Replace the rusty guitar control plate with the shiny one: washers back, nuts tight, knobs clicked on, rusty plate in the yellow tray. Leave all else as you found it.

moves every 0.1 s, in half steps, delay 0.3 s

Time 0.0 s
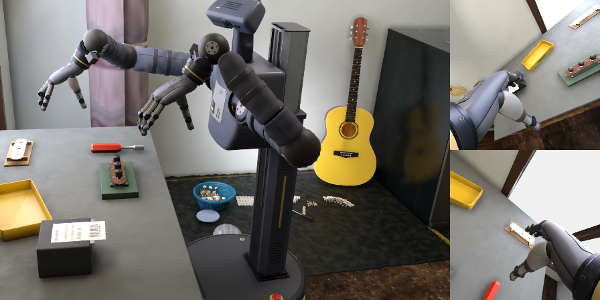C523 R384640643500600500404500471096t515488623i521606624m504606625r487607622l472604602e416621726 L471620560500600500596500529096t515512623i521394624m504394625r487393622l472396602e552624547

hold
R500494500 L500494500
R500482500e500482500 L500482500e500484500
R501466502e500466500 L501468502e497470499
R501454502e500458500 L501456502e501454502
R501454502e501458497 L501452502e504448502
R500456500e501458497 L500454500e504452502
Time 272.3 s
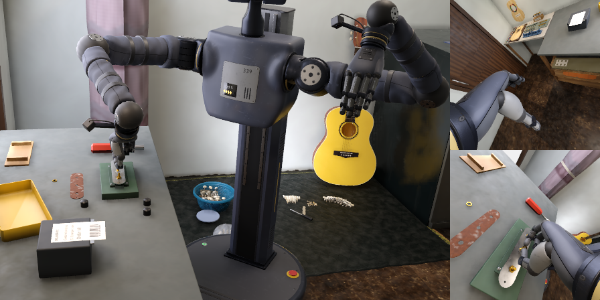C523 R432671604500600500466500594002t518534607i518557608m506545562r490542556l478542551e408597645 L580597556500600500545500589096t515512623i521394624m504394625r487393622l472396602e646601605

R500508500
R500514500
R500512500
R500508500
R500506500
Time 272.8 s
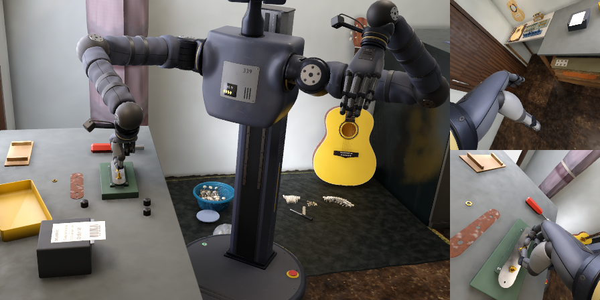C523 R432672604500600500466500594002t518534607i518557608m506545562r490542556l478542551e408597645 L580597556500600500545500589096t515512623i521394624m504394625r487393622l472396602e646601605

hold
hold
R500504500500520500500t500507496i501495497r500501499
R500504500500544500500i501494497
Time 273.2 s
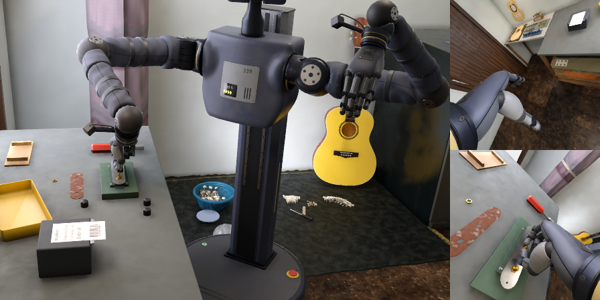C523 R432674604500600500466500594002t518534607i518557608m506545562r490542556l478542551e408598644 L580597556500600500545500589096t515512623i521394624m504394625r487393622l472396602e646601605

R501504502500572500500e490512511
R501504502500594500500
R501504502500606500500e475512535
R501502502500608500500
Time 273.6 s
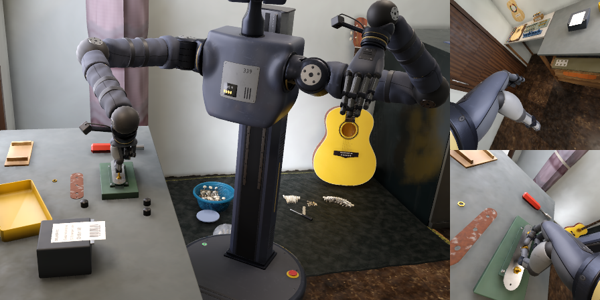C523 R432674604500600500481500598002t518534606i518557608m506545562r490543556l478542551e407600645 L580597556500600500545500589096t515512623i521394624m504394625r487393622l472396602e646601605

R500502500499608498500e465508557
R500502500499608498500
R500502500500608500500e463502580
R500502500501608497500
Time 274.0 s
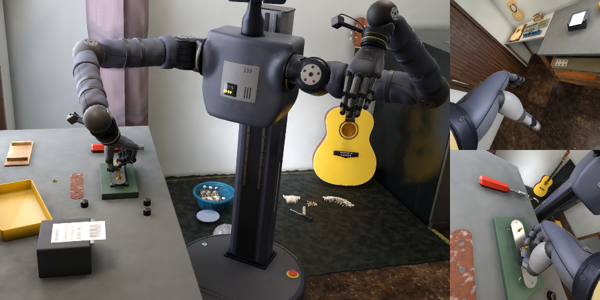C523 R432674604499600500562501578002t517534606i518557608m506545562r490543556l478542551e400602655 L580597555500600500545500589096t515512623i521394624m504394625r487393622l472396602e646601605

R500502500499610498500e470494592
R500502500500608500500
R500502500500602500500
R498502501499596498500e491478569
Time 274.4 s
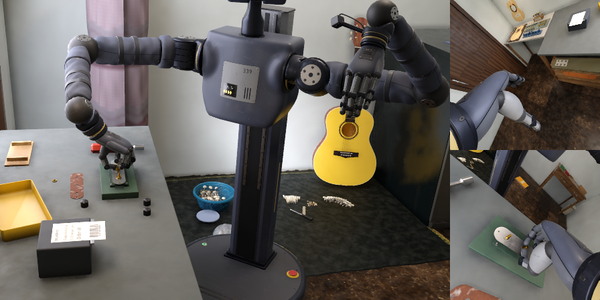C523 R432674604499600500598500518002t517534606i518557608m506545562r490543556l478542551e394603668 L580597556500600500545500589096t515512623i521394624m504394625r487393622l472396602e646600605

R498502501499584498500
R500502500500568500500
R500502500500558500500
R500502500500554500500e498490520
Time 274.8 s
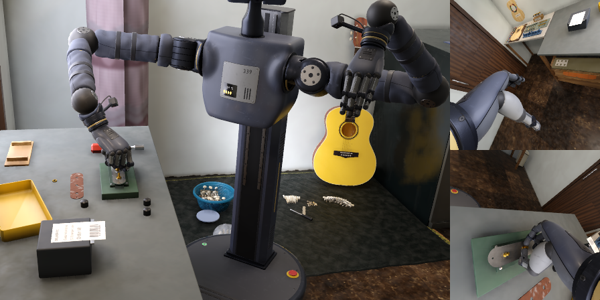C523 R432674604500600501578501438002t517534606i518557608m506545562r490543556l478542551e391597688 L580597556500600500545500589096t515512623i521394624m504394625r487393622l472396602e646600605

R501502502500556500500e497514518
R501502502499556498500e495526522
R501502502500556500500
R498502501500560500500
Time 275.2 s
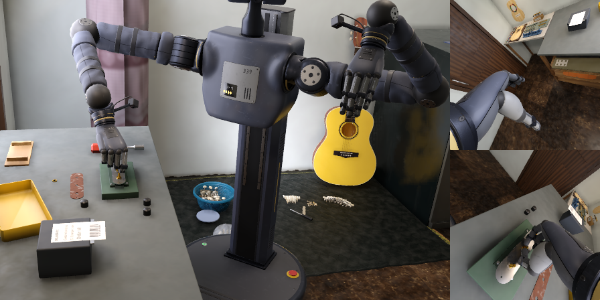C523 R432674603500600501549501413002t517534606i518557608m506545562r490543556l478542551e391595691 L580597556500600500545500589096t515512623i521394624m504394625r487393622l472396602e646600605

R498504501500570500500
R498502501498580501500
R498502501500590500500
R498502501500600500500e514506409
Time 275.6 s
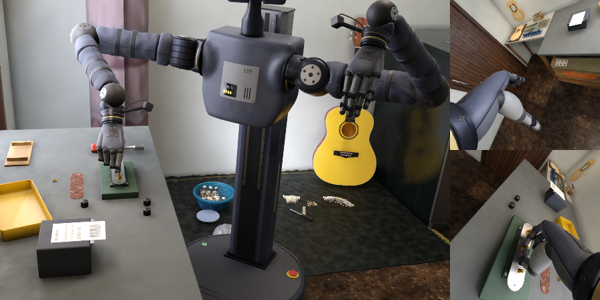C523 R432674604500600501507501400002t517534606i518557608m506545562r490543556l478542551e390599693 L580597556500600500545500589096t515512623i521394624m504394625r487393622l472396602e646600605

R498502501501606502500
R498502501501608502500
R498502501501608502500e533516399
R499502503503608501500e537512408
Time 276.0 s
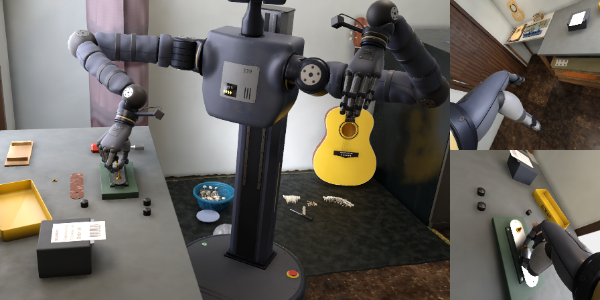C523 R432674604501600500435500424002t517534606i518557608m506545562r490543556l478542551e393603675 L580597556500600500545500589096t515512623i521394624m504394625r487393622l472396602e646600605

R499502503503608501500e540490418
R501502502503606501500e545458425
R501502502503582501500e537456446
R501502502500540500500
